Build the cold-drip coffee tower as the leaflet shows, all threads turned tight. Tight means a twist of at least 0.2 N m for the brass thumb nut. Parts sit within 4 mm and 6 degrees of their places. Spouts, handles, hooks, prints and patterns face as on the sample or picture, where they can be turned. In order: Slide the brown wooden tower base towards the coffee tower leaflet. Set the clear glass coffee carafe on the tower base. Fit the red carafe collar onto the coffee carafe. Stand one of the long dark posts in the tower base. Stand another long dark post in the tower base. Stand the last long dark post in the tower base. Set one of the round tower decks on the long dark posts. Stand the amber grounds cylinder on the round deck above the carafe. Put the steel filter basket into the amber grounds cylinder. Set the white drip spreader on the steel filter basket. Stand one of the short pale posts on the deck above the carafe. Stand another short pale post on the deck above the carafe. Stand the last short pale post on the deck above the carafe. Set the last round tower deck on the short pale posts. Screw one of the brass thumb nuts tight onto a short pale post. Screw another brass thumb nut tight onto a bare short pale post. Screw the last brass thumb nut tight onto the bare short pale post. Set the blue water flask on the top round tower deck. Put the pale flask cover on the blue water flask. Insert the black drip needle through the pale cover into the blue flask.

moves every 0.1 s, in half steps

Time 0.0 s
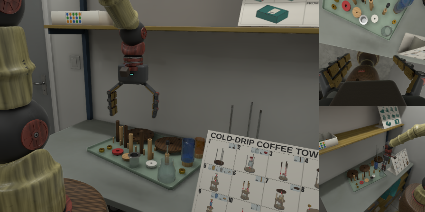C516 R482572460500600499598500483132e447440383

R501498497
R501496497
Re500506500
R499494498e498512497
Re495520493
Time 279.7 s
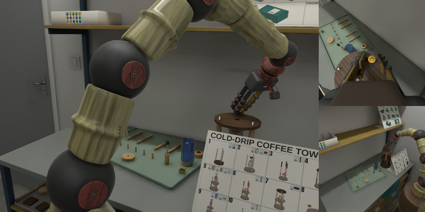C516 R586572494476581554591500541039e521482398

R498498497500446500500
R495498496500462500500
R495498496500478500500
R496496498502490499500
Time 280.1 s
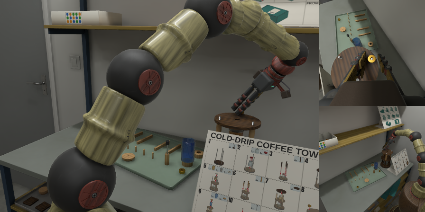C516 R586573494461581544575501566039e529490403

hold
hold
hold
R497496499500502500486
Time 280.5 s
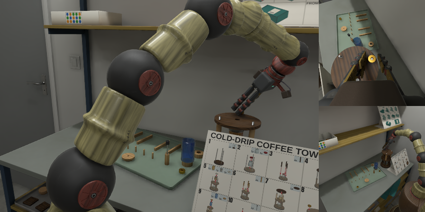C516 R586573494460581544574500567039e530490403

R497496499500506500500
R496496498500512500500
R496496498500520500500
R496496498500530500500
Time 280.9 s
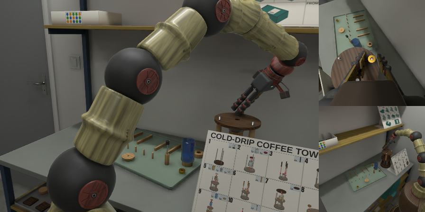C516 R586573494464581547579500561034e527488402

R498496497500536500500
R498496497500538500500
R499496498500538500496
R497496499500538500500
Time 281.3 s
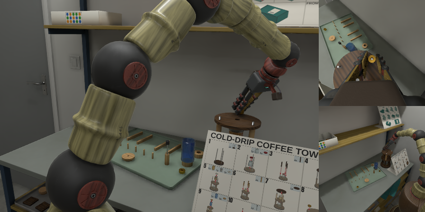C516 R586573494478580555593500538027e520481397

R497496499500538500500
R497496499500538500500
R499496498500538500500
R499496498498538501500
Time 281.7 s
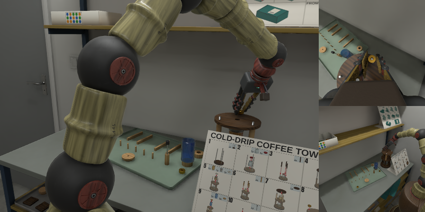C516 R586573494494581559599500510027e512476393

R499496498500538500500
R497496499501538502500
R497496499501538502500
R499498498500538500500e472496498
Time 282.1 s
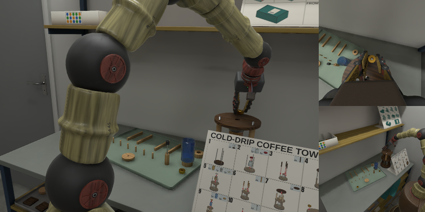C516 R585573494510581558598500483027e505473391

R499498498500538500500
R499498498501538502500
R499498498501538502500
R499498498501538502500
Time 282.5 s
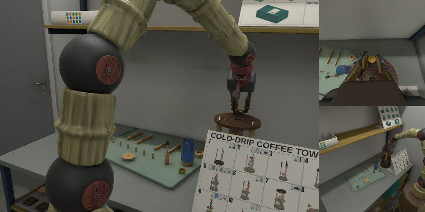C516 R585573494526581553590500456027e499471390

R499498498500538500500
R499498498501538502500
R499498498501538502500
R499498498501538502500
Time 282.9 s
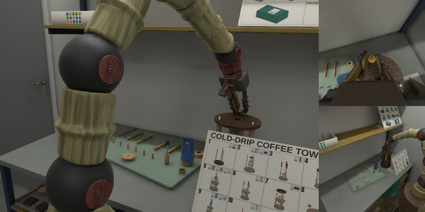C516 R585572494540581543574499433027e495470392

R499498498501540502500
R499498498501540502500
R499498498501538502500
R499498498501538502500
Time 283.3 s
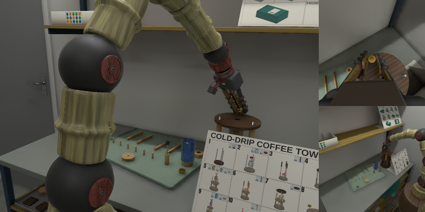C516 R585572494550581531553499415027e494471395

R499498498503538501500
R499498498503538501500
R498496497503540501500
R498496497501540502500
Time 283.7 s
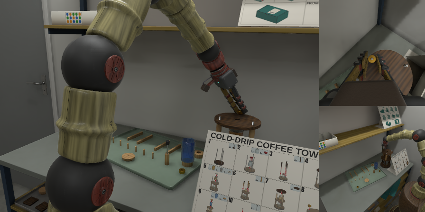C516 R585572495557581516528499404027e494473401

R498496497501538502500
R498496497503532501500
R498496497502528499500
R498496497502520499500
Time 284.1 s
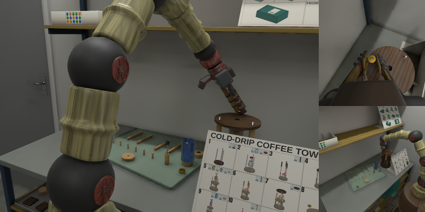C516 R585572495559581502503500400027e495476407

R498496497500514500500
hold
hold
R498496497500500500512
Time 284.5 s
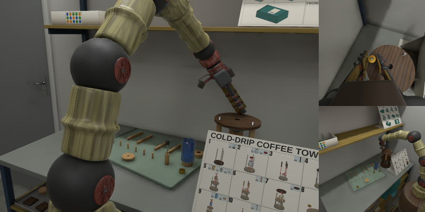C516 R585572495559581498497500400027e495477409

R498496497500498500500
R498496497500490500500
R498496497500482500500
R498494497500468500500
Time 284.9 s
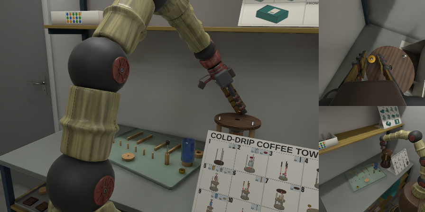C516 R585572494558581504506500400038e495476407

R497494499500454500500
R498496497500440500500
R498498497500432500500
R498496497502438499500
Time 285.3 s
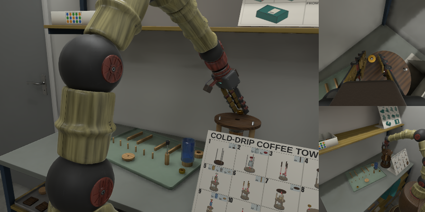C516 R585572494552581527547500412039e493472397

R499496498502446499500
R497496499500452500500
R497496499500454500500
R499496498500456500500
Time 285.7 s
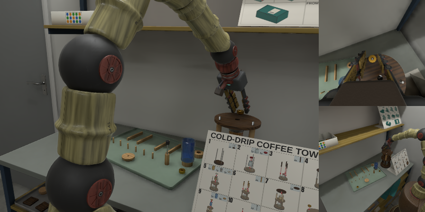C516 R585572494540581543574500433039e495470392

R498496497500456500500
R499496498500452500500
R497496499500448500500
R497496499502444499500
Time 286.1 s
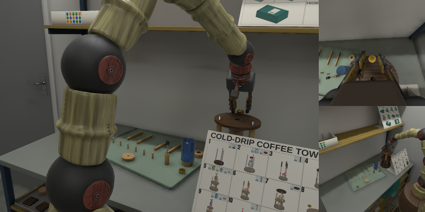C516 R585572494522581554592500461039e499471390

R498494501502436499500
R499494498502430499500
R501496497502426499500
R501498497501426497500
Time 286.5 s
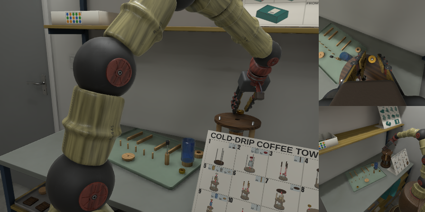C516 R585572494494581559600500510039e510476392

R499498498499426498500
R499496498500428500500
R499498498500436500500
R498498497500446500500
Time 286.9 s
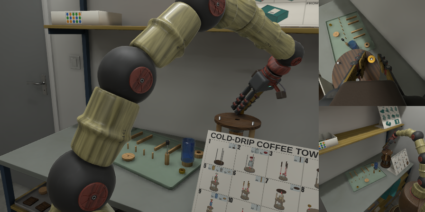C516 R586572494467581549583500555039e524486399

R496498498500462500500
R496498498500478500500
R496496498502490499500
hold
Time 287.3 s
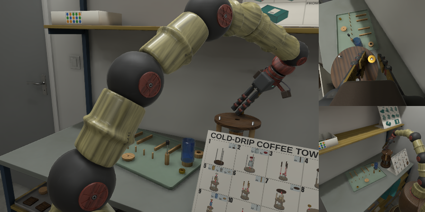C516 R586572494460581544574500567039e529491403

R498496497
hold
hold
hold
R496496498500502500486
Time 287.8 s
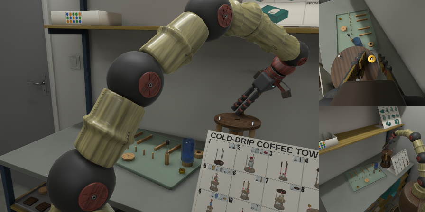C516 R586573494460581544574500567039e529491403

R496494498500504500500
R496494498500512500500
R499496498500520500500
R496498498500530500500
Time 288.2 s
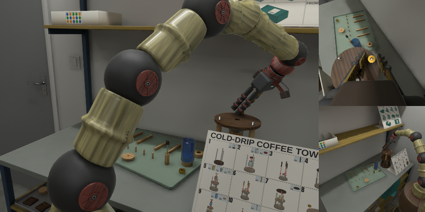C516 R586573494464581547579500561035e527489402

R496496498500536500500
R496496498500538500500
R499496498500538500496
R499496498500538500500
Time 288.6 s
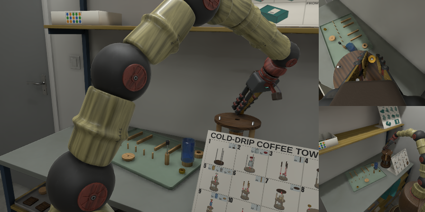C516 R586573494478580555593500538027e520482397

R499496498500538500500
R499496498498538501500
R499496498498538501500
R499496498500538500500
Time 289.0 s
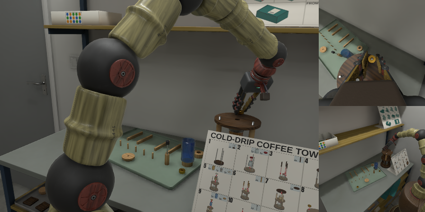C516 R586573494494581558599500511027e512477393

R499496498500538500500
R499496498501538502500
R499496498501538502500
R499498498500538500500
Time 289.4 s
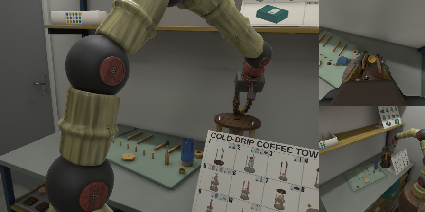C516 R585573494510581558599500483027e505474391

R499498498500538500500
R499498498500538500500
R499498498500538500500
R499498498501538502500
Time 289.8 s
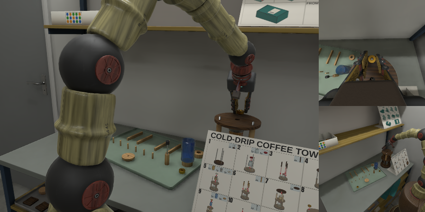C516 R585573494526581552590499456027e499471390

R499498498501538502500
R499498498501538502500
R499498498501540502500
R499498498501540502500
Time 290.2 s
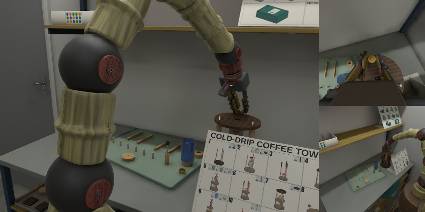C516 R585572494540581543574499433027e495470392

R499498498501538502500
R498498497501538502500
R498498497501538502500
R498498497501540502500
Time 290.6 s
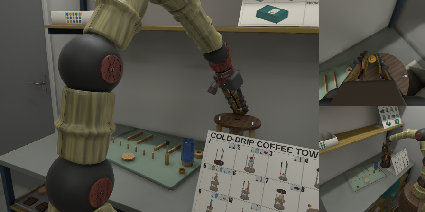C516 R585572494550581531553499415027e494471395

R498498497501540502500
R498498497503538501500
R498496497503538501500
R498496497501538502500
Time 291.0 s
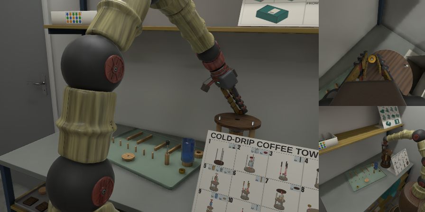C516 R585572495557581516528500404027e493473401

R498496497501538502500
R498496497500534500500
R498496497502528499500
R498496497502520499500
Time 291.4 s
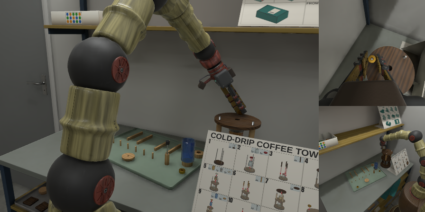C516 R585572495559581502503500400027e495477407

R498496497500514500500
R498496497500508500500
hold
hold
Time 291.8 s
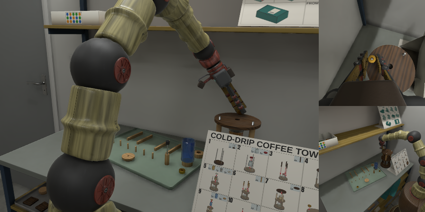C516 R585572495559581498497500400027e495478409

R498496497500498500512
R498496497500496500500
R498496497500490500500
R498494497500482500500
